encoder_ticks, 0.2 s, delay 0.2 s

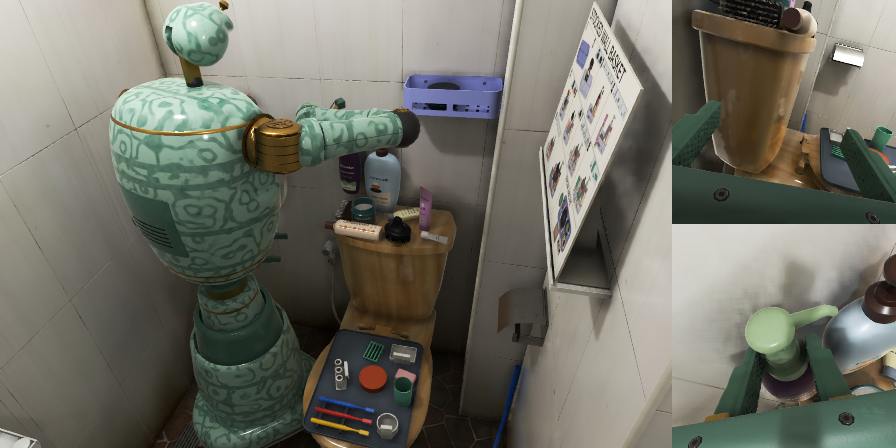R joints 89 34 -97 128 69 -117 -39, 497 -124 548, 74 -9 -66, -12 -99 0, 38. L joints -13 4 -15 66 142 -70 55, 256 13 237, 46 -89 0, -89 -46 -1, 106. Torso joints 323. Base. Camera -608 -885 1228, 64 49 -60, 56 -83 -7
3065,2437,939,3505,2832,718,1602,38,1898,2091,1875,2804,3660,1250,2669,106,323,0,0,2048

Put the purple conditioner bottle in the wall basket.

3223,2481,1064,3553,3083,725,1487,28,1898,2091,1875,2804,3660,1249,2669,106,323,0,0,2048
